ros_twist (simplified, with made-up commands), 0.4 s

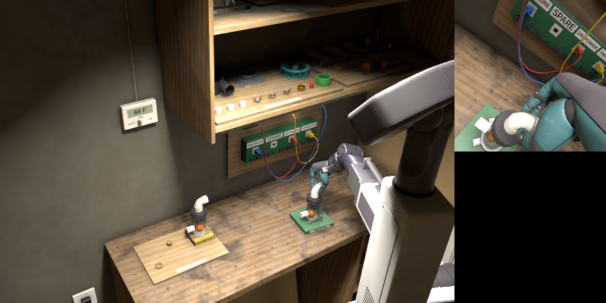R 696 60 165, -2 5 -100, 94 35 0, 22, tips 15 28 121, 24 63 123, 7 65 122, -8 29 64, -17 30 56. Base. Camera -612 549 1160, 84 -10 -53, -11 -99 0

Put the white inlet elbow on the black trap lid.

twist: {linear: {x: 0.000, y: 0.000, z: -0.001}, angular: {x: 0.00, y: 0.00, z: 0.00}}
gripper: {position: 0.026}
thumb: {thumb_x: -0.001, thumb_y: -0.016, thumb_z: 0.003}
index: {index_x: 0.001, index_y: 0.011, index_z: 0.001}
middle: {middle_x: 0.000, middle_y: 0.010, middle_z: 0.001}
ring: {ring_x: -0.003, ring_y: -0.001, ring_z: 0.003}
little: {little_x: 0.000, little_y: 0.000, little_z: 0.000}
cmd_vel: {linear: {x: 0.000, y: 0.000}, angular: {z: 0.000}}
